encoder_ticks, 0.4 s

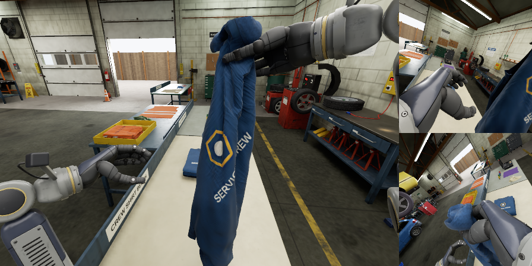R joints 23 104 -23 78 81 -82 86, 486 -12 743, -2 96 -29, 100 2 -1, 1, tips 15 36 124, 21 51 126, 2 52 126, -13 48 123, -28 88 110. L joints 15 45 21 114 63 -99 32, 482 191 486, 27 -88 -38, -92 -13 -36, 60, tips 15 -9 124, 21 -84 126, 4 -84 125, -12 -85 121, -28 -87 109. Torso joints 641. Base. Head 6 23. Camera 127 9 739, 92 9 -39, 10 -100 0
2312,3227,1784,2941,2975,1121,3031,1,15,36,124,21,51,126,2,52,126,-13,48,123,-28,88,110,2221,2563,2284,3349,2765,919,2416,60,15,-9,124,21,-84,126,4,-84,125,-12,-85,121,-28,-87,109,641,0,0,2048,2112,2309

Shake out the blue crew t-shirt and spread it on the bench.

2303,3251,1802,2867,3020,1121,2976,0,20,73,105,19,29,115,5,41,120,-12,47,121,-28,88,110,2179,2514,2266,3322,2714,919,2521,60,15,-9,125,21,-85,126,4,-85,125,-12,-85,121,-28,-87,109,641,0,0,2048,2112,2309
